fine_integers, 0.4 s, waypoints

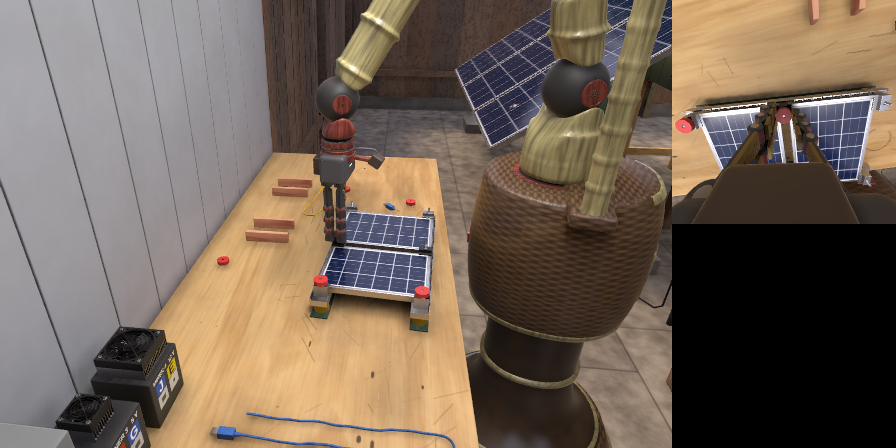R 455 275 86, 0 0 -100, 9 -100 0, 24. Base. Camera 135 1117 584, 32 -82 -47, -93 -36 -1
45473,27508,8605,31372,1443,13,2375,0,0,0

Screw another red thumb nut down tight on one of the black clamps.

45262,27598,8634,30612,-6905,25,1413,-13,-3,2
